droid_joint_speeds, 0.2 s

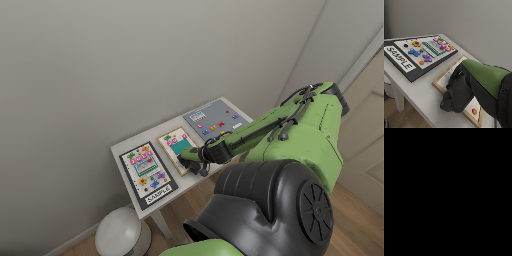R joints -52 82 130 -35 86, 321 -309 -1, 2 13 -99, 100 -1 2, 13, tips 18 27 106, 18 66 108, 7 44 74, -10 40 66. Torso joints 679. Base. Head -51 48. Camera 99 -62 625, 42 -52 -75, -78 -63 0

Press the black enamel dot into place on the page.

[-0.08, 0.26, 0.24, -0.46, 0.32, 0.87, 0.003, 0.005, 0.004, 0.000, 0.000, 0.000, 0.000, 0.000, 0.000, 0.000, 0.000, 0.000, -0.001, 0.000, 0.000, 0.00, 0.00, 0.00]
